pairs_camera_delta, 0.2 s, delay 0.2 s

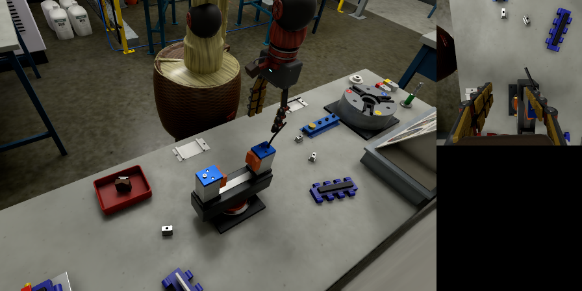R 127 -76 715, -7 68 73, 57 63 -53, 70. Camera 692, 7 -68 -73

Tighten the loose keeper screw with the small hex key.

position x=+14 y=+7 z=-5 rotation rx=+0.2 ry=+0.3 rz=-0.2
